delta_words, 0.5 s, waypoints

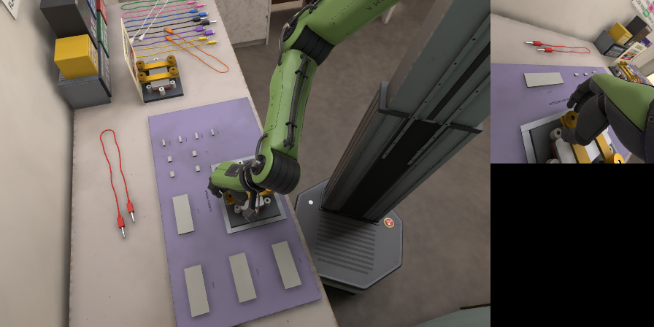R -34 658 296, 3 100 -1, -84 3 54, 38, tips 13 20 124, 24 73 125, 6 73 125, -10 40 63. Base. Camera 728, 0 86 51, 100 -1 0

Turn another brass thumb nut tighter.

R right 2 up 3 away 1 ccw 11 close 2t501501500i500499500m500500500r500500503 B500500500
